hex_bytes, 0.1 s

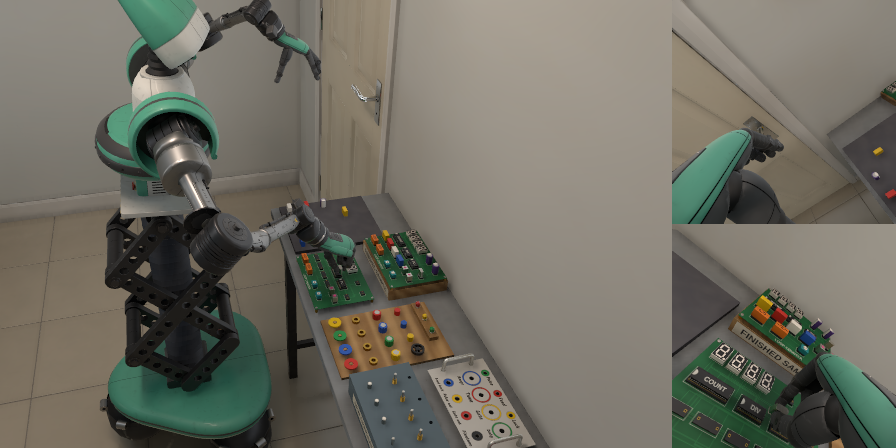R 37 1077 1281, 6 100 2, 96 -6 26, 0, tips 15 37 124, 16 55 126, 6 45 63, -11 42 56, -22 42 51. L -94 729 1718, 0 100 0, -96 0 -27, 96, tips 15 12 123, 21 -106 124, 4 -106 125, -13 -107 122, -28 -104 102. Base. Camera 1119, 1 59 81, 100 -2 0

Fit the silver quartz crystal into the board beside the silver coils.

72A80B7FF80180381BFFF800800800800800800800800800800800800800800800800800800800800800000800800800800800800800800800800800800800800800800800800
